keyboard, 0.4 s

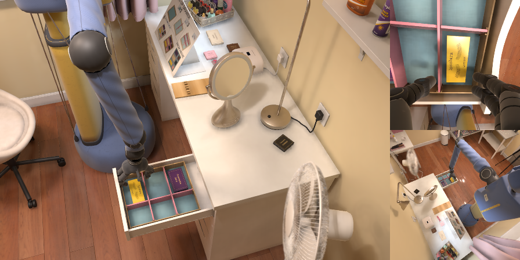R -246 1476 913, -11 99 11, -95 -7 -30, 76, tips 0 -52 176, 15 47 178, -15 47 178. Base. Camera 1558, 1 77 63, 100 -2 0

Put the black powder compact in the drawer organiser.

> d67 r47 w10 k11 e8 l9 z16 thumb 0 7 2
